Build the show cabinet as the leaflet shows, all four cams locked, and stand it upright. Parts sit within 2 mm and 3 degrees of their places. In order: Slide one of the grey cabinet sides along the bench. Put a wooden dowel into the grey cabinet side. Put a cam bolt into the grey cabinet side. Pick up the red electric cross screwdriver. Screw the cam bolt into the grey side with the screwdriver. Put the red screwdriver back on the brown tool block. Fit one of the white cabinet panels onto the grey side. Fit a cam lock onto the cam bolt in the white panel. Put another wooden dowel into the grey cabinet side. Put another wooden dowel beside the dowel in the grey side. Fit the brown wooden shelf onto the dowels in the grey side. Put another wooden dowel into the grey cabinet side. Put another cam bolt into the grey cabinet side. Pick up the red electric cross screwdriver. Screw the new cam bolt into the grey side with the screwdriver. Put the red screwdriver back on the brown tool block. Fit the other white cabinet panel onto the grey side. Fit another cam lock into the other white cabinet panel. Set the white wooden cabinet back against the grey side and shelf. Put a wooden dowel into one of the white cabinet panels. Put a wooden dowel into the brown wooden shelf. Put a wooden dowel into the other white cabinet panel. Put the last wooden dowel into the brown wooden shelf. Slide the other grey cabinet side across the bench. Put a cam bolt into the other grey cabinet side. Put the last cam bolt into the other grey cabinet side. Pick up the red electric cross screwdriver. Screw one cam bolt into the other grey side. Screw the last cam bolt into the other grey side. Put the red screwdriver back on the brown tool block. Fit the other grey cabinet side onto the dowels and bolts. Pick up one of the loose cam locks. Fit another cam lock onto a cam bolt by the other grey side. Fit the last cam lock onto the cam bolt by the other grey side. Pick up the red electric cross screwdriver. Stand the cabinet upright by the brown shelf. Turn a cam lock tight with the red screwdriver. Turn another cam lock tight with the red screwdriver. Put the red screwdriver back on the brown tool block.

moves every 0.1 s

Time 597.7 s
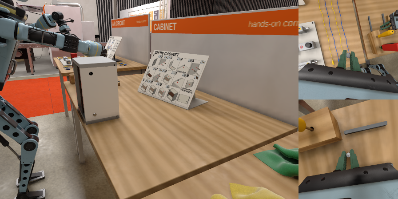C519 R404586619483594530588501548012e387516532 L336522681542591502506500400012e241502684

R507456490498515509500
R511451487498520512500
R512450485498523514500e514477480
R513455482497525516500
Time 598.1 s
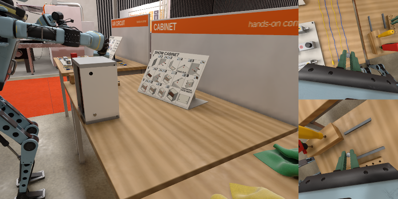C519 R407568614478592533596514526012e393508523 L336522681542591502506500400012e241502684

R513462482496526517500
R514469481496527518500
R514473480496527518500
R514476479496527519500
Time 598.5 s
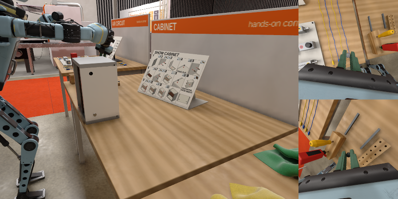C519 R414551605468586539589541481012e397503514 L336522681542591502506500400012e241502684

R514477479496527519500e506492478
R515478479496527520500e505492478
R515477478495527521500
R514476477495526521500
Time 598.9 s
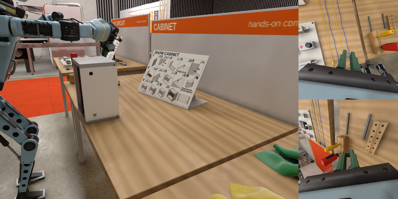C519 R420542597462580547563559450012e400500505 L336522681542591502506500400012e241502684

R513475477495525521500
R513473476495525522500
R513472475495525523500
R513470474495524524500
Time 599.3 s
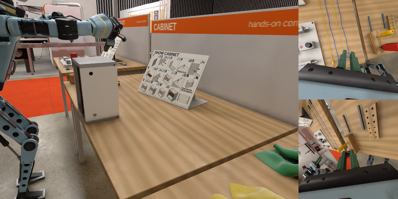C519 R427530586458570558512568427012e401498494 L336522681542591502506500400012e241502684

R512470473495523525500e500490476
R512469472495522525500
R511468471495521525500
R510467469496520526500
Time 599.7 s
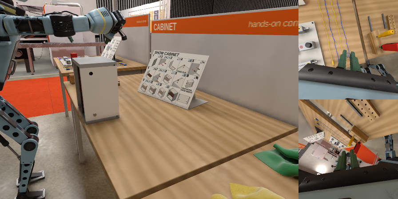C519 R432516574455558568463557427012e401494484 L336522681542591502506500400012e241502684

R510469468496520527500
R509475466495519528500
R507484465495518528500e495509473
R505498465496516528500e493519472
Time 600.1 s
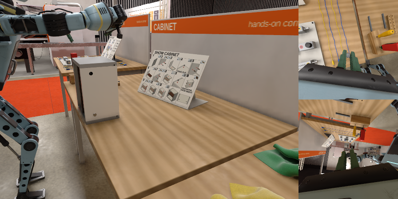C519 R436505559455545577425529440012e399494472 L336523681542591502506500400012e241502684

R504510466497514527500e492524473
R503512474498510520500e492519479
R501510484498506512500e495513488
R500505493499503506500
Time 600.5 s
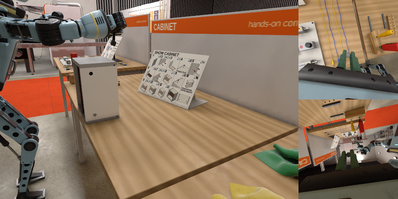C519 R437509548456535583412502453012e396502463 L336522681542591502506500400012e242502684

hold
hold
hold
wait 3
R500500501
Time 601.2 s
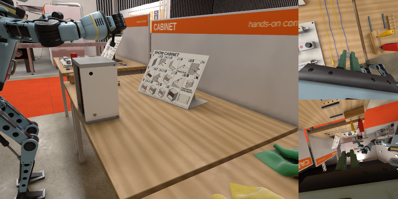C519 R437510547456534583411500454012e396503463 L336522681542591502506500400012e242502684

hold
hold
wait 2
B499498500
B497495500
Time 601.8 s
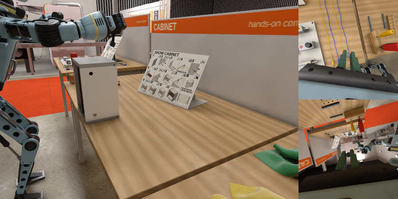C519 R437510548456534583411500454012e396503463 L336523681542591502506500400012e242502683

B496491500
B495488500
B494485500
B493482500
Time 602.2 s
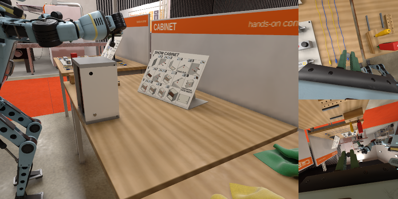C519 R438510541456534583411500454012e396503457 L336523674542591502506500400012e242502678

B491479500
B490477500
B489475499
B488472499
